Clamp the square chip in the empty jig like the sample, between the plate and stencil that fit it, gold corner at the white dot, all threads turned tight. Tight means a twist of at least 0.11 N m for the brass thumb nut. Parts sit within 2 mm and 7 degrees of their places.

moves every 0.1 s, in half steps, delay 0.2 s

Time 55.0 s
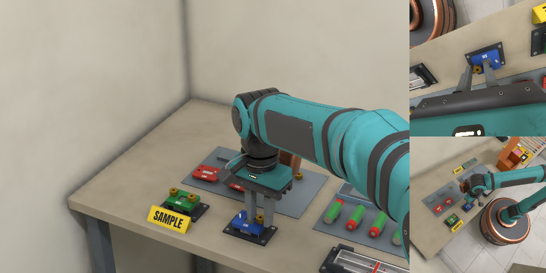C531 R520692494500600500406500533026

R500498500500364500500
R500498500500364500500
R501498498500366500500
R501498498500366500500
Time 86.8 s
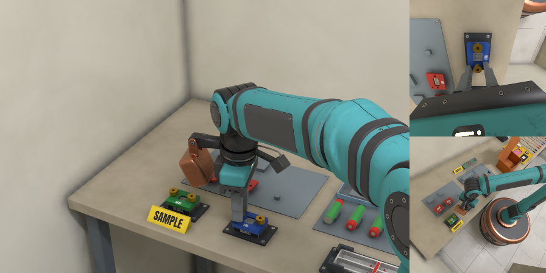C531 R510692500500600500500500400026

R500498498500366500500
R501498498500366500500
R501498498500366500500
R501498499500368500500
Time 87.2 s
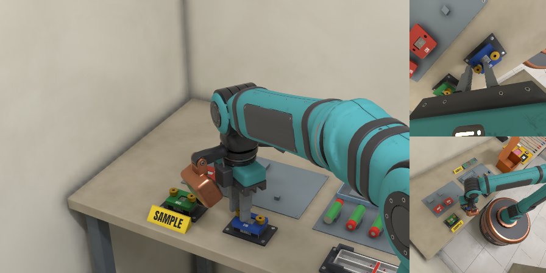C531 R510692500500600500567500425026

R501498497500382500500
R499498498500404500500
R500498498500440500500
hold
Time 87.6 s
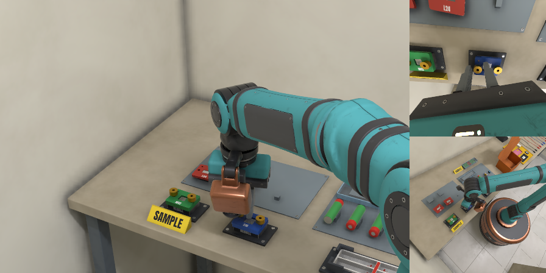C531 R510692500500600500600500493026

hold
hold
hold
R500496500500516500482
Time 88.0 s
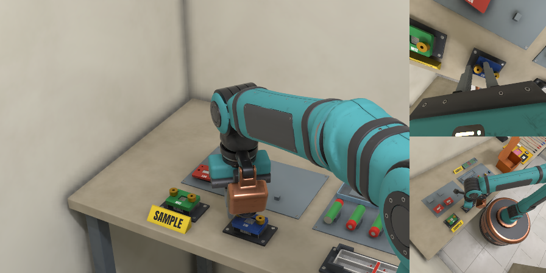C531 R510692500500600500599500512026

R500496500500536500500
R500498498500572500500
R500498498500604500500
R500498498500626500500
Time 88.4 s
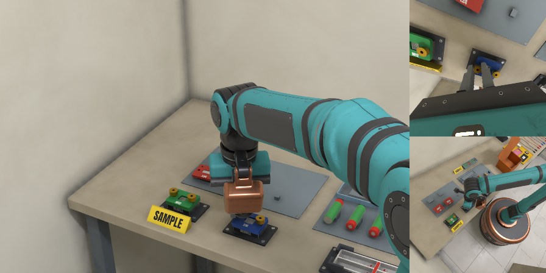C531 R510692500500600500599500484016

R499498498500634500500
R499498498500636500500
R500498500500636500500
R501496498500634500500
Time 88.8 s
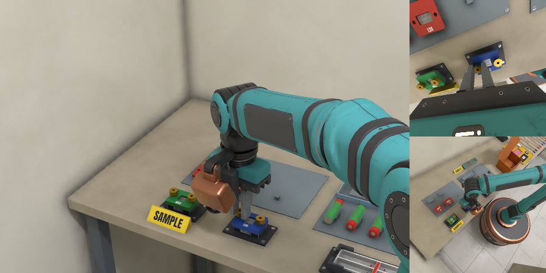C531 R510692500500600500556500417016

R501496498500634500500
R501496498500634500500
R500496498500636500500
R500496498500636500500
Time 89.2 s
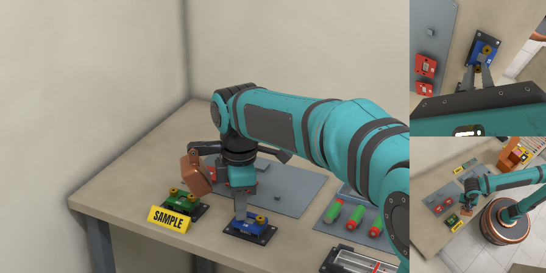C531 R510692500500600500478500403016

R499496498500636500500
R500496500500634500500
R500496500500634500500
R500496500500634500500
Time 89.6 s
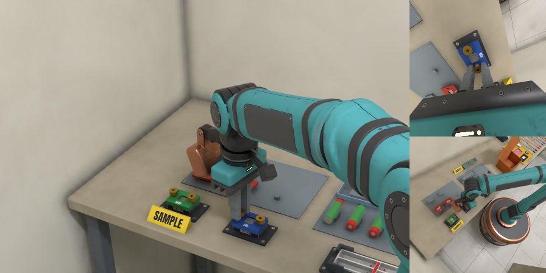C531 R510692500500600500413500450016

R500496500500636500500
R500496500500636500500
R500496500500636500500
R500496500500634500500
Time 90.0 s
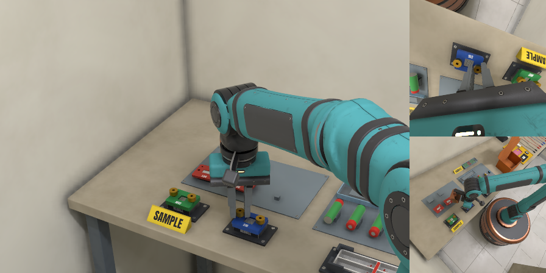C531 R510692500500600500405500531016

R500496500500634500500
R500496500500634500500
R501496499500636500500
R501496498500636500500
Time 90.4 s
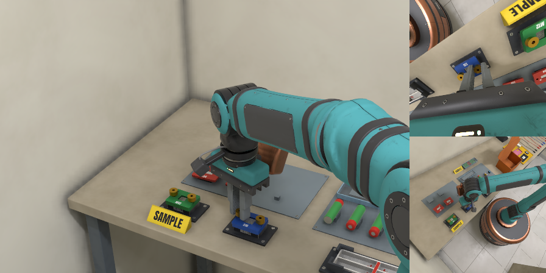C531 R510692500500600500458500591016

R501496498500636500500
R500496498500634500500
R500496498498632500500
R500496500498616501500
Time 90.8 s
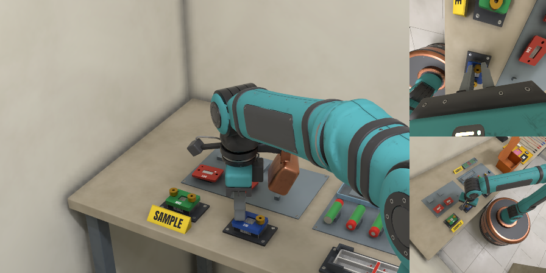C531 R510692500500600500528500596016

R500496500498596501500
R500496500500560500500
hold
hold
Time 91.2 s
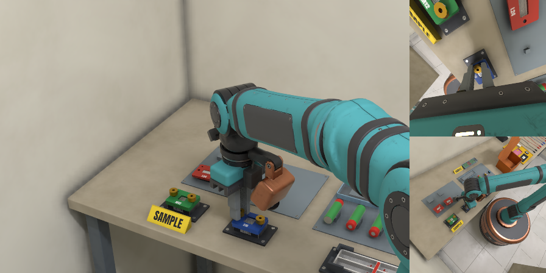C531 R510692500500600500580500561016

hold
hold
R501496498500484500510
R501496498500464500500
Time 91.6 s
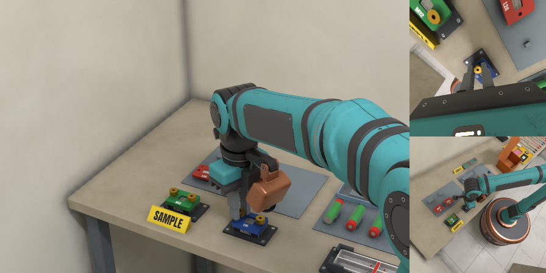C531 R510692500500600500580500560020

R501498498500426500500
R501498498500394500500
R500498497501374501500
R501498497501368502500
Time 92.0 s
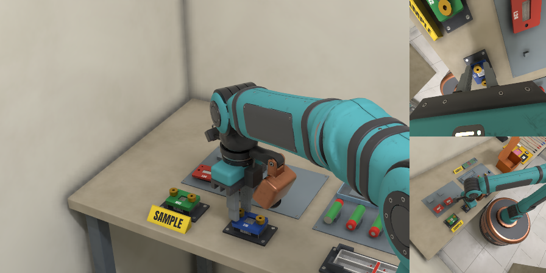C531 R510692500500600500553500585026

R501498497500366500500
R500498500502364500500
R500498500502364500500
R501498498502366501500
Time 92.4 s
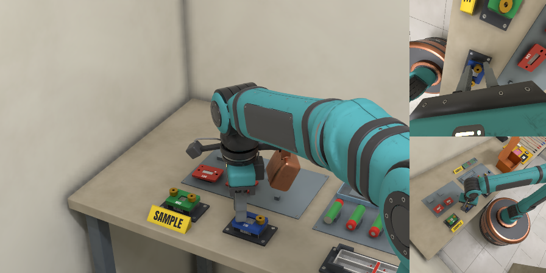C531 R510692500500600500475500597026

R502498496500366500500
R501498498500366500500
R502496499500364500500
R501496497501364502500
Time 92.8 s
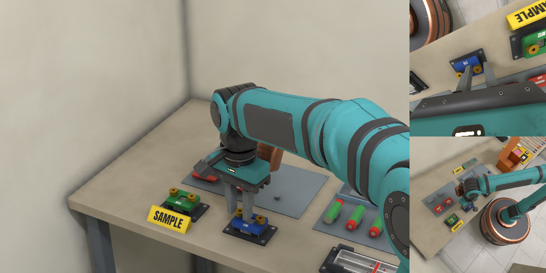C531 R510692500500600500412500547026

R501498498501364502500
R500498498502366500500
R500498500502366500500
R501498498500366500500
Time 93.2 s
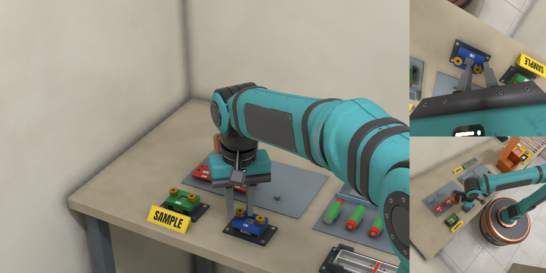C531 R510692500500600500406500467026

R501498498500366500500
R501498499500366500500
R502498499500364500500
R502498499500364500500
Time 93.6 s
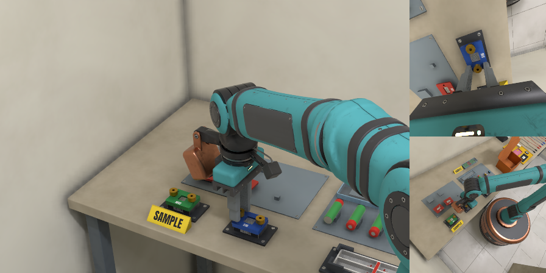C531 R510692500500600500470500405026

R500498498500364500500
R500498498500366500500
R500498498500366500500
R501498498500366500500
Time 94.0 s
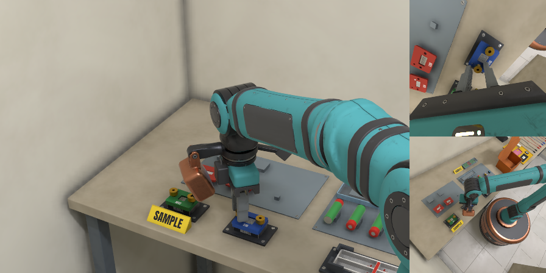C531 R510692500500600500550500413026

R501498498500364500500
R501496499500368500500
R500496500500384500500
R500498500500406500500
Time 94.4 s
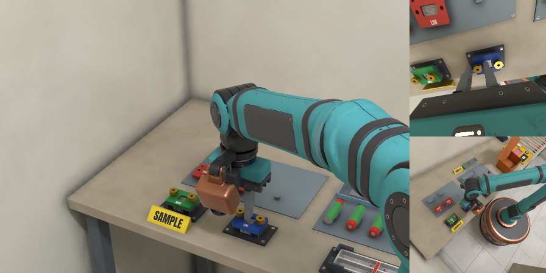C531 R510692500500600500597500477026

R500498498500440500500
hold
hold
hold
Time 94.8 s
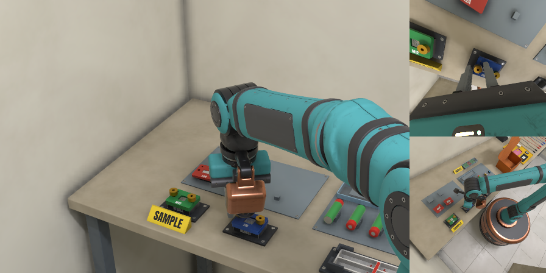C531 R510692500499600500599501511026

hold
R502498498500516500482
R502498498500536500500
R502498498500572500500
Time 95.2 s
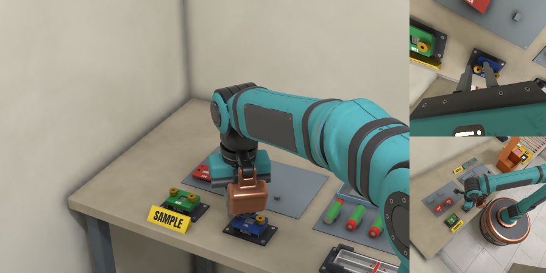C531 R510692500500600500600500506017

R500498498500604500500
R500498500500626500500
R500498500500634500500
R500498500500634500500
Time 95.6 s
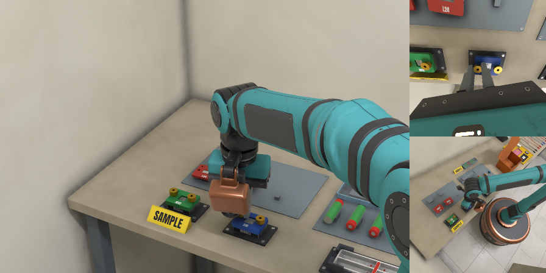C531 R510692500500600500590500456016

R500498500500634500500
R501498498500634500500
R501498498500636500500
R501498498500636500500
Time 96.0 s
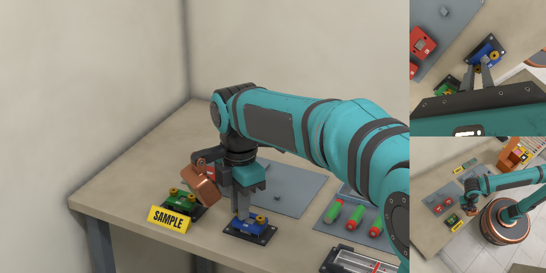C531 R510692500500600500529500404016

R500498498500636500500
R500498498500634500500
R499498498500634500500
R500498500500634500500
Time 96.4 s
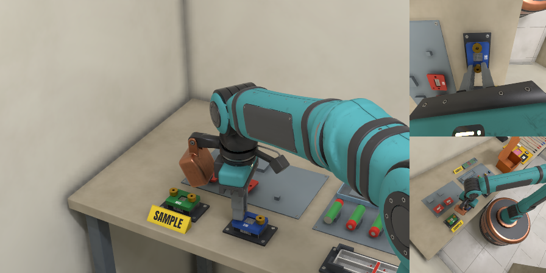C531 R510692500500600500449500414016

R500498500501636501500
R501498498502636501500
R501498498500636500500
R500498498500634500500
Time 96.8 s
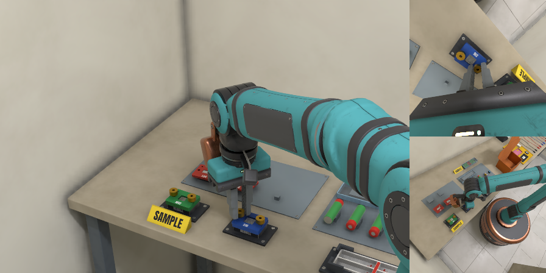C531 R510692500500600500401500490016

R500498498500634500500
R500498498500634500500
R500498500500636500500
R500498500500636500500
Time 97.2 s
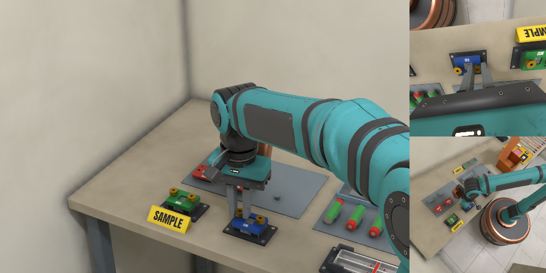C531 R510692500500600500425500566016

R500498500500636500500
R501498498500634500500
R501498498500634500500
R500498498500634500500
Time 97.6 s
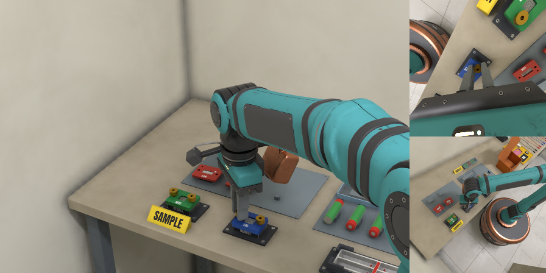C531 R510692500500600500498500600016

R500496498500632500500
R499496498500618500500
R500496500500596500500
R500496500500560500500
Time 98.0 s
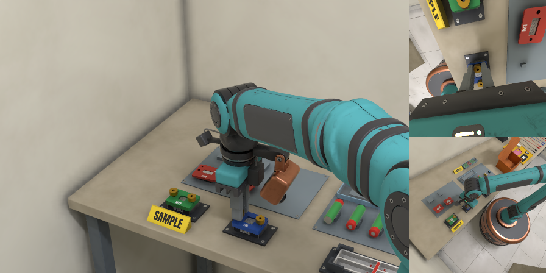C531 R510692500500600500562500578016

hold
hold
hold
hold
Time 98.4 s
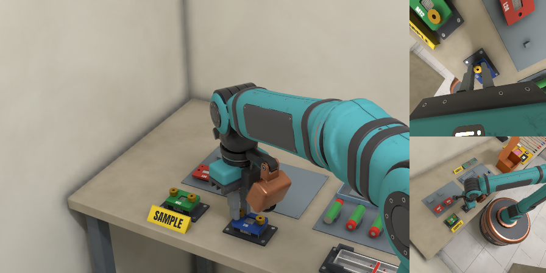C531 R510692500500600500581500559016

R500496500500484500510
R500496500500464500500
R501498498500426500500
R500498497500394500500
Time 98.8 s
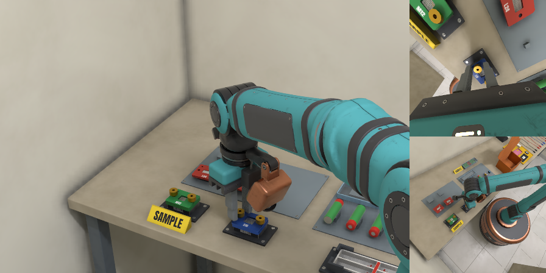C531 R510692500500600500572500569026

R500498497500374500500
R501498497501368502500
R501498497501366502500
R502498498500364500500
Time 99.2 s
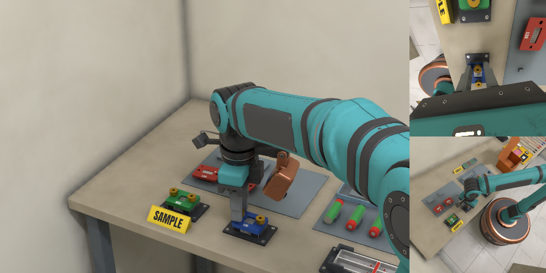C531 R510692500500600500506500600026

R502498498502364500500
R501498498502364501500
R501498498502366501500
R501498498500366500500
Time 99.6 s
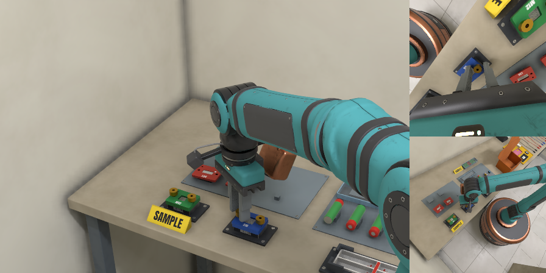C531 R510692500500600500438500578026

R502498499500366500500
R502498499500366500500
R499498498502364501500
R500498498502364500500
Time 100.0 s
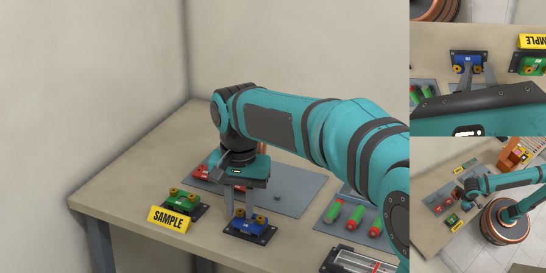C531 R510692500500600500400500497026

R500496498500364500500
R501496498500366500500
R501498498500366500500
R501498499500366500500
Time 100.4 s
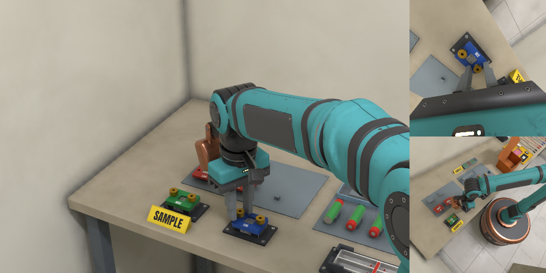C531 R510692500500600500427500432026

R502498499500366500500
R500498500500364500500
R500498498500364500500
R500498498500364500500
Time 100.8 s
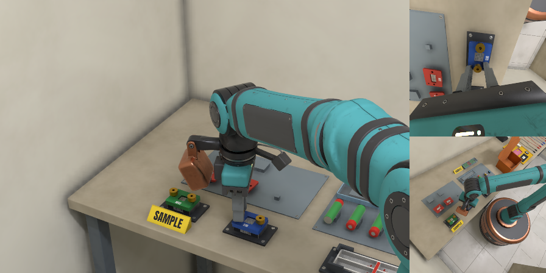C531 R510692500500600500500500400026

R500498498500366500500
R503498499500366500500
R501498498500366500500
R501498499500368500500
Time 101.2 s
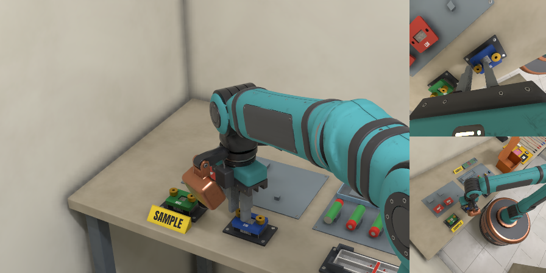C531 R510692500500600501574500433026

R500498500500382500500
R500498500500404500500
R500498498500442500500
R502498498500472500500
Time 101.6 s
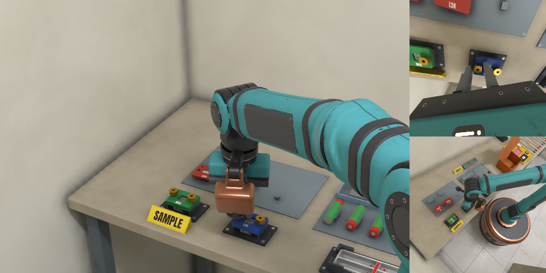C531 R510692500499600500600501505026

hold
hold
hold
R500496498500516500482
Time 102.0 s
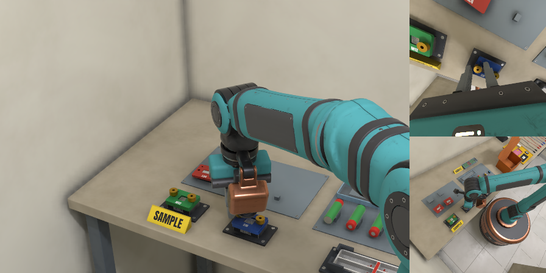C531 R510692500499600500599501512026

R500496498500538500500
R500498498500574500500
R500498498500604500500
R500498498500626500500
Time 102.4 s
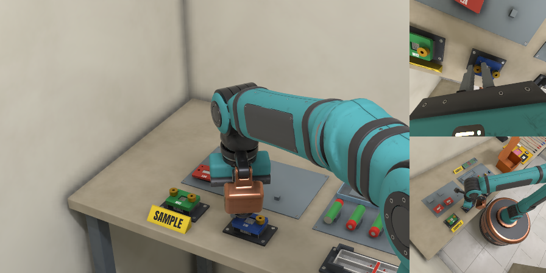C531 R510692500500600500599501483017

R499498498500632500500
R499498498500634500500
R499498498498634501500
R500498497499636502500
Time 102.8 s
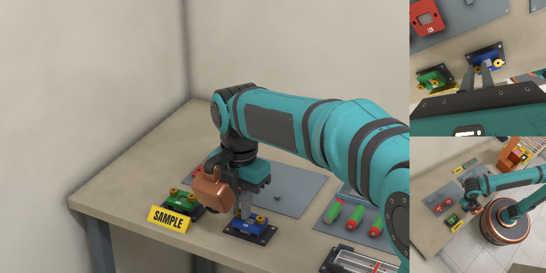C531 R510692500500600500557500418017

R501498498499636502500
R501496498500636500500
R500496498500634500500
R500496498500634500500
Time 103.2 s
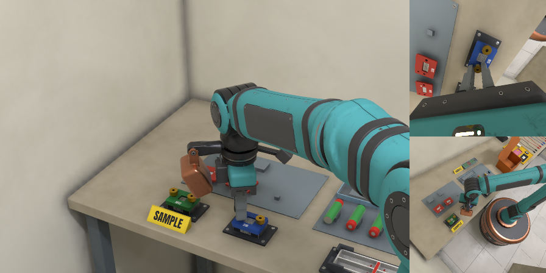C531 R510692500500600500477500403017

R499496498500634500500
R500496500500636500500
R500496500500636500500
R500496500500636500500
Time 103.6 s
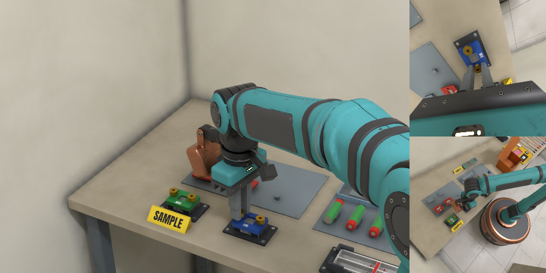C531 R510692500500600500413500451017

R500496500500634500500
R500496500500634500500
R500496500500634500500
R500496500500636500500
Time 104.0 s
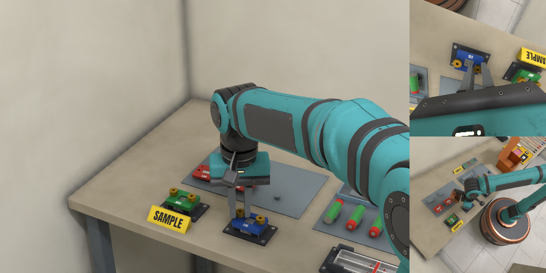C531 R510692500500600500402500520017

R500496500500636500500
R500496500500636500500
R500496500500634500500
R501496498498634499500
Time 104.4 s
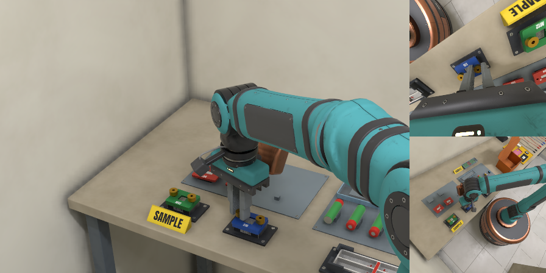C531 R510692500499600500449500586017

R501496498498634499500
R500496498498636500500
R502496498500632500500
R502496499500618500500
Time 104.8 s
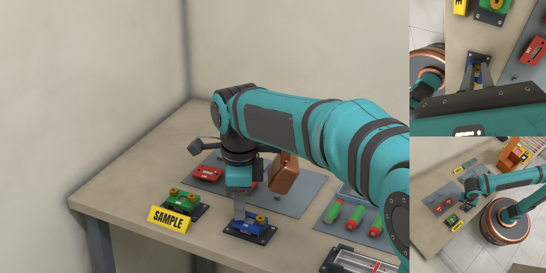C531 R510692500500600500538500592017

R502496499500596500500
R502496499500560500500
hold
hold
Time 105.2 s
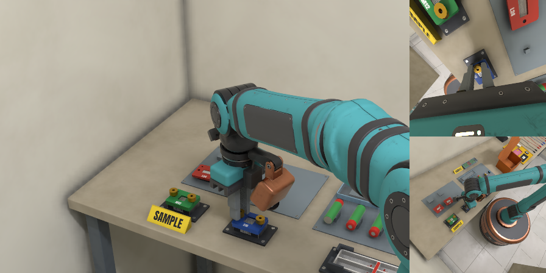C531 R510692500500600500578500562017

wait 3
R501496498500500500500
hold
R501494498
hold
hold
R501494498500484500510
R501494498500464500500
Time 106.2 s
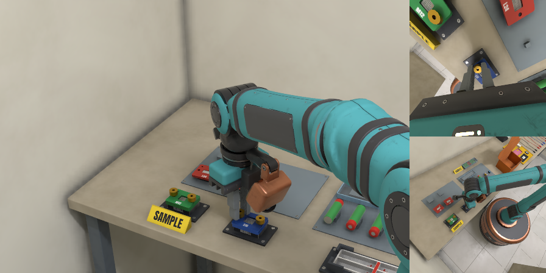C531 R510692500500600500580500560017

R501496498500428500500
R501500499500398500500
R501500499501378499500
R502498499502370499500
